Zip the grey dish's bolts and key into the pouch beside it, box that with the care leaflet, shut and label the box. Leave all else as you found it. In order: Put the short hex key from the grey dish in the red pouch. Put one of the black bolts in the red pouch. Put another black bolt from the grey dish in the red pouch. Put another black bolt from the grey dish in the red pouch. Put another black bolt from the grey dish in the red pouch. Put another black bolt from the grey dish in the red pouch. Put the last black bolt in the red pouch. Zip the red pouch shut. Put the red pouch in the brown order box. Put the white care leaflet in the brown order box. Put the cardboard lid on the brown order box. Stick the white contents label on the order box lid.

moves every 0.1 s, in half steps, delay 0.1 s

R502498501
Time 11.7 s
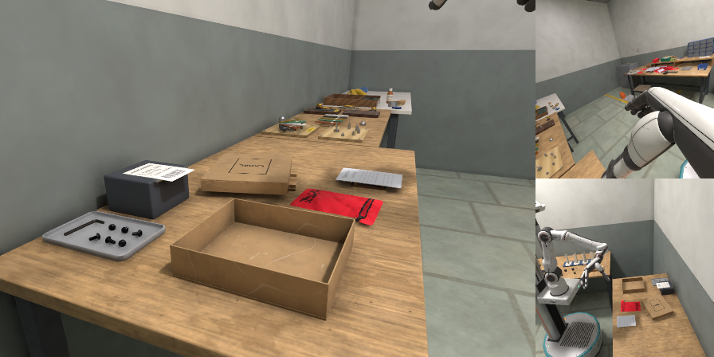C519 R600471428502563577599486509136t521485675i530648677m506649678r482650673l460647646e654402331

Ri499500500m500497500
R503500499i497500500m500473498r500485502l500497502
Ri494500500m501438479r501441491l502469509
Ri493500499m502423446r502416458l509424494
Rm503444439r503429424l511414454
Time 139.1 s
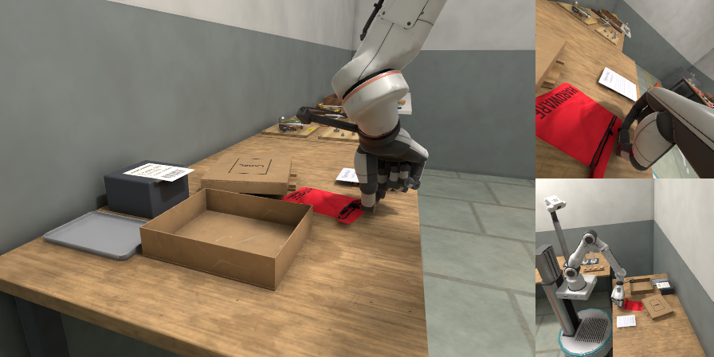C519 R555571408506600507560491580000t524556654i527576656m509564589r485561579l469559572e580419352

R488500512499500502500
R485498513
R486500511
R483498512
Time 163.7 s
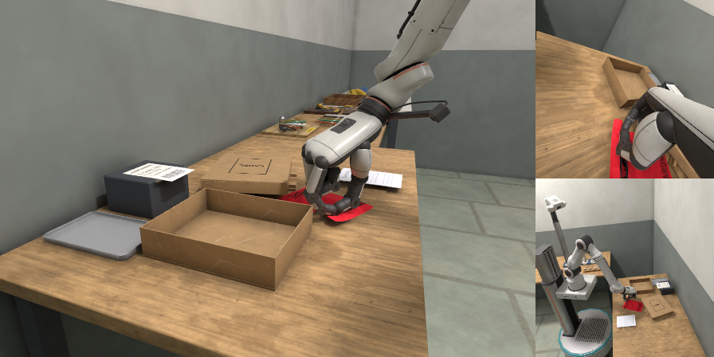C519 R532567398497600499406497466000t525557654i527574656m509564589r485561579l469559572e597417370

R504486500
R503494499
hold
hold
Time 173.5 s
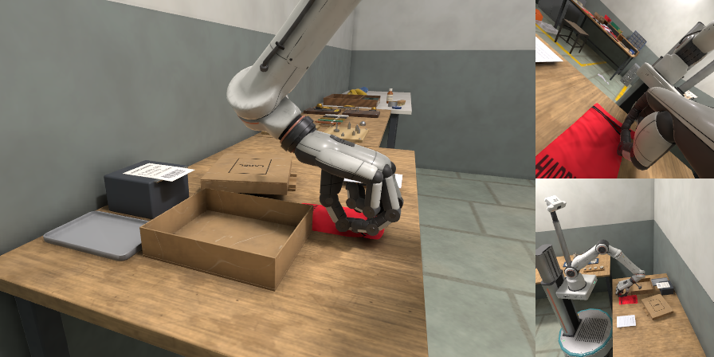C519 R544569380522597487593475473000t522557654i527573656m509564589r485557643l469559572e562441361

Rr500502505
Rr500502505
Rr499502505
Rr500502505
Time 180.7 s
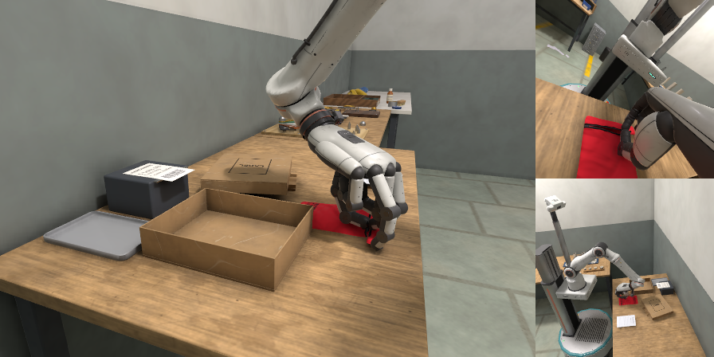C519 R545570383509598480566479428000t522557654i527573656m509564589r483603673l469559572e570440373

R499508502502498501500
R499506502490490502500
R499506502479482501500r501492499
R501502503476478499500
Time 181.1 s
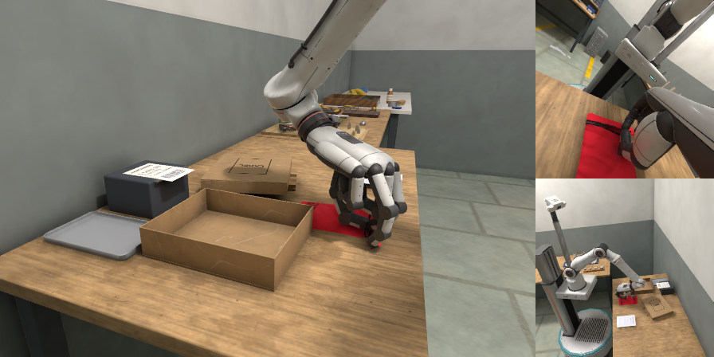C519 R545571383510595472571473435000t522557654i527573656m509564589r483593671l469559572e568444374

R502500501478480500500r500498500
hold
R501500498
R501500498500498500500
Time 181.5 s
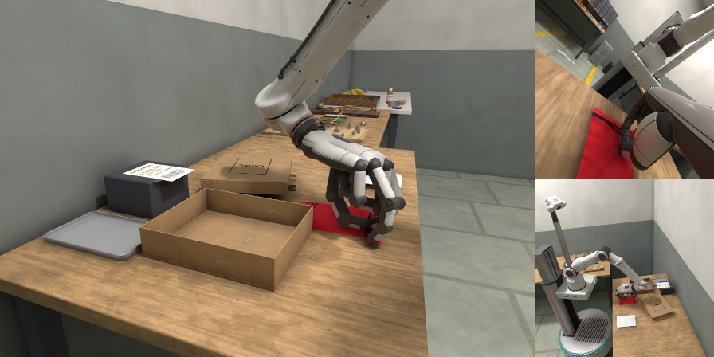C519 R545570383513592464577468445000t522557654i527573656m509564589r483591671l469559572e566448376

hold
hold
Rr499492501
Rr499490499
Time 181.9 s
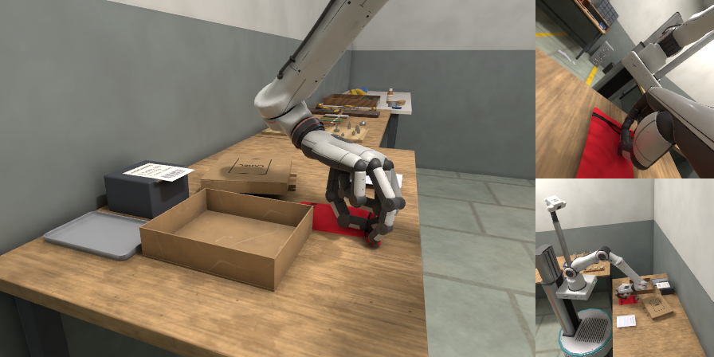C519 R545570383513592464577467445000t522558654i527573656m509564589r482590672l469559572e566448376

Rr500489499
Rr501488497
Rr502489497
hold
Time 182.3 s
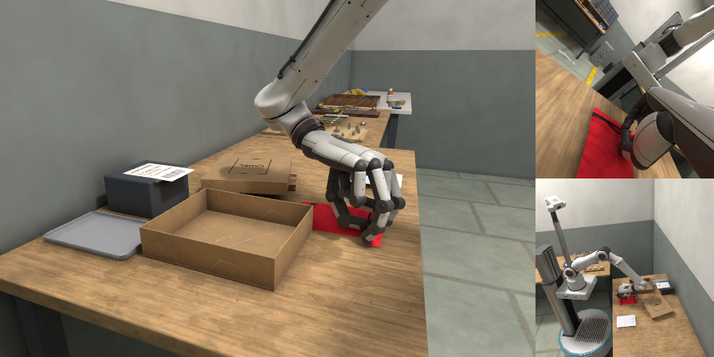C519 R545570383513592464577468445000t522558654i527573656m509564589r483574669l469559572e566448376

hold
hold
hold
R503498499500488500500
R503498499499474502500
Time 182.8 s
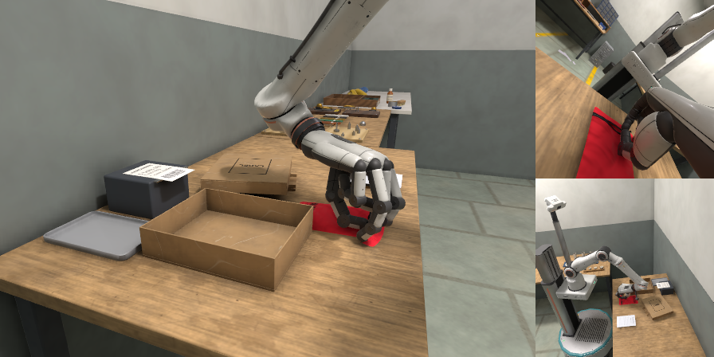C519 R545570383514592464579468448000t522557654i527573656m509564589r484571668l469559572e566448375

R502498496500468504500
R504496497500468504500
R503494499501470503500
R503496499503470504500
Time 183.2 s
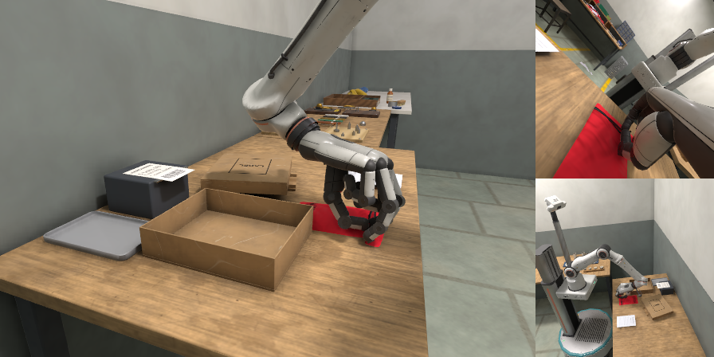C519 R546570383519593468590470468000t522557654i527573656m509564589r484571668l469559572e563446370

R503496499503468504500
R504496497501470503500
R503498499501484503500
hold
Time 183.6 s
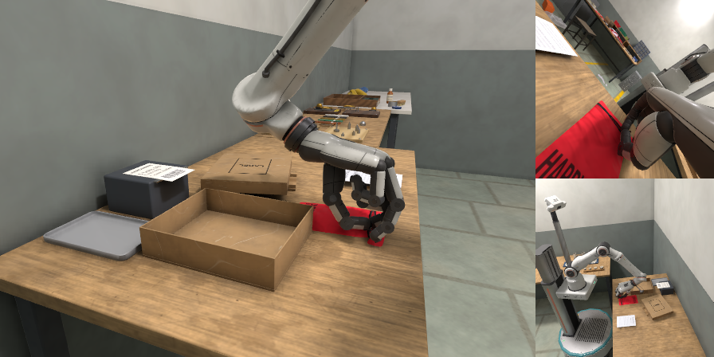C519 R546570383523593473595473486000t522557654i527573656m509564589r484571668l469559572e562443365

R502498501500500500500
R503498499
hold
hold
hold
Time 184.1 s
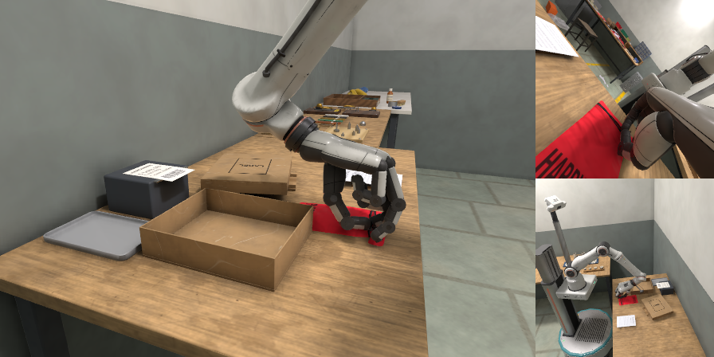C519 R546570383523593473595473486000t522557654i527573656m509564589r484571668l469559572e562443365

hold
R502500501503500499500
R503500499511502501500
R502502496518504500500
R502502496522504500500
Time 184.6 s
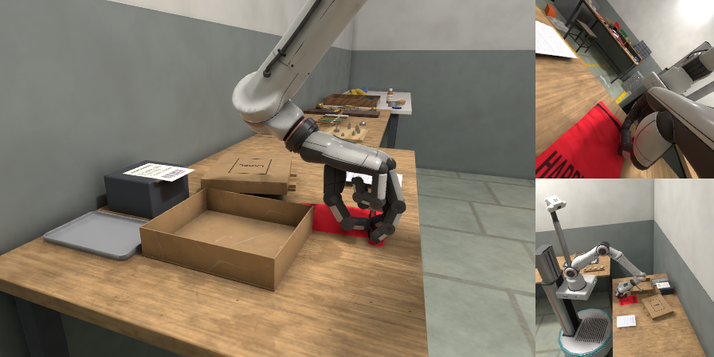C519 R546570383523595479595474483000t522557654i527573656m509564589r484571668l469559572e562442363

R503502499520502501500
R503504499511502501500r499501501
hold
Rr499502502
